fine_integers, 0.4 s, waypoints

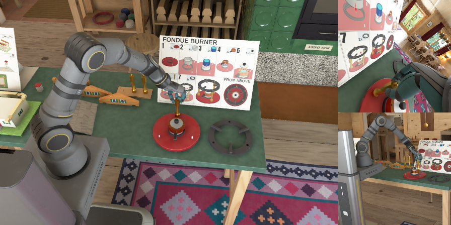R 407 -318 109, 1 0 -100, 0 -100 0, 9, tips 13 24 104, 13 53 104, 5 37 55. Base. Camera -402 -422 936, 66 12 -74, 14 -99 -3
40728,-31764,10878,31402,22,81,868,1260,2351,10401,1311,5299,10439,517,3659,5502,0,0,0

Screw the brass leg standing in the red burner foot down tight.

40703,-31762,10908,27802,-14514,1,0,1394,3439,10109,1430,4424,10163,517,3759,5269,-2,-1,-1
